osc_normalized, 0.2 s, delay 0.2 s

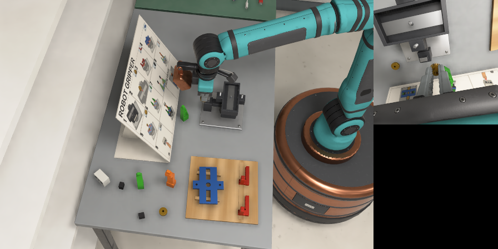R 673 -87 942, 0 0 -100, 40 92 0, 12. Camera 1012 660 2082, -18 -49 -85, -95 32 2

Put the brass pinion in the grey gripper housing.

[-0.180, 0.034, -0.026, 0.000, 0.000, 0.000, 1.00]
